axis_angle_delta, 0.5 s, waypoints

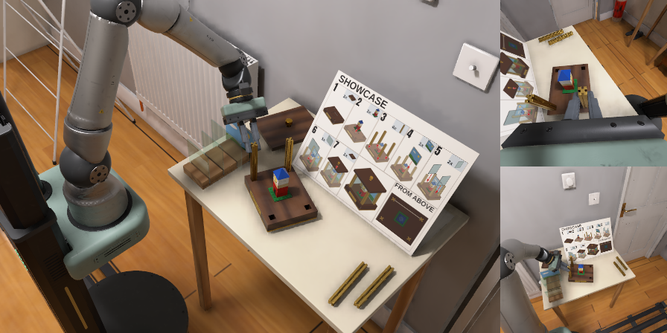R 408 -181 948, -26 -65 -71, -93 38 -1, 14. Camera -221 -863 1850, 46 51 -72, 74 -67 1

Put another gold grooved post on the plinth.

position: 0.0 0.0 -1.6; gripper: 0.0
